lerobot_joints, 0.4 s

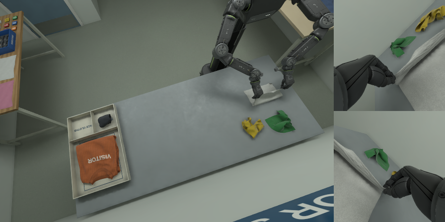R joints 55 37 -81 86 16 -46 68, 618 -148 75, 21 3 -98, 97 12 22, 0, tips 13 34 105, 19 43 106, 4 39 106, -11 38 103, -23 40 92. L joints 79 24 -118 85 19 -50 103, 610 77 76, 21 -2 -98, -98 6 -21, 0, tips 11 -33 105, 18 -36 103, 2 -41 106, -10 -38 102, -23 -40 92. Torso joints 801. Base. Camera 945 -894 1187, -35 3 -93, 28 96 -7
{"right_j1.pos": 54.5, "right_j2.pos": 37.3, "right_j3.pos": -80.8, "right_j4.pos": 86.2, "right_j5.pos": 15.8, "right_j6.pos": -45.7, "right_j7.pos": 67.9, "right_grip.pos": 0, "right_thumb_x.pos": 12.9, "right_thumb_y.pos": 34.0, "right_thumb_z.pos": 105.0, "right_index_x.pos": 19.3, "right_index_y.pos": 43.2, "right_index_z.pos": 105.7, "right_middle_x.pos": 4.2, "right_middle_y.pos": 38.7, "right_middle_z.pos": 105.7, "right_ring_x.pos": -10.7, "right_ring_y.pos": 38.4, "right_ring_z.pos": 102.6, "right_little_x.pos": -23.2, "right_little_y.pos": 39.7, "right_little_z.pos": 91.9, "left_j1.pos": 78.7, "left_j2.pos": 23.8, "left_j3.pos": -117.8, "left_j4.pos": 85.3, "left_j5.pos": 18.7, "left_j6.pos": -50.1, "left_j7.pos": 102.8, "left_grip.pos": 0, "left_thumb_x.pos": 10.9, "left_thumb_y.pos": -33.4, "left_thumb_z.pos": 105.1, "left_index_x.pos": 17.7, "left_index_y.pos": -36.4, "left_index_z.pos": 103.4, "left_middle_x.pos": 2.1, "left_middle_y.pos": -40.9, "left_middle_z.pos": 106.3, "left_ring_x.pos": -10.3, "left_ring_y.pos": -38.1, "left_ring_z.pos": 101.8, "left_little_x.pos": -22.7, "left_little_y.pos": -39.6, "left_little_z.pos": 91.7, "t1.pos": 800.7, "forward.pos": 0.0, "left.pos": 0.0, "turn_left.pos": 0.0}

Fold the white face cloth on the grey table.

{"right_j1.pos": 48.6, "right_j2.pos": 40.3, "right_j3.pos": -79.9, "right_j4.pos": 92.0, "right_j5.pos": 7.4, "right_j6.pos": -47.1, "right_j7.pos": 72.9, "right_grip.pos": 0, "right_thumb_x.pos": 13.7, "right_thumb_y.pos": 47.9, "right_thumb_z.pos": 99.9, "right_index_x.pos": 17.1, "right_index_y.pos": 33.8, "right_index_z.pos": 101.7, "right_middle_x.pos": 4.2, "right_middle_y.pos": 34.4, "right_middle_z.pos": 103.4, "right_ring_x.pos": -10.7, "right_ring_y.pos": 38.4, "right_ring_z.pos": 102.6, "right_little_x.pos": -22.6, "right_little_y.pos": 39.6, "right_little_z.pos": 91.8, "left_j1.pos": 74.5, "left_j2.pos": 25.3, "left_j3.pos": -117.7, "left_j4.pos": 90.5, "left_j5.pos": 11.1, "left_j6.pos": -55.4, "left_j7.pos": 107.4, "left_grip.pos": 0, "left_thumb_x.pos": 13.9, "left_thumb_y.pos": -48.6, "left_thumb_z.pos": 99.7, "left_index_x.pos": 16.9, "left_index_y.pos": -32.7, "left_index_z.pos": 101.5, "left_middle_x.pos": 3.9, "left_middle_y.pos": -35.1, "left_middle_z.pos": 103.9, "left_ring_x.pos": -10.3, "left_ring_y.pos": -38.1, "left_ring_z.pos": 101.8, "left_little_x.pos": -22.6, "left_little_y.pos": -39.6, "left_little_z.pos": 91.7, "t1.pos": 800.7, "forward.pos": 0.0, "left.pos": 0.0, "turn_left.pos": 0.0}
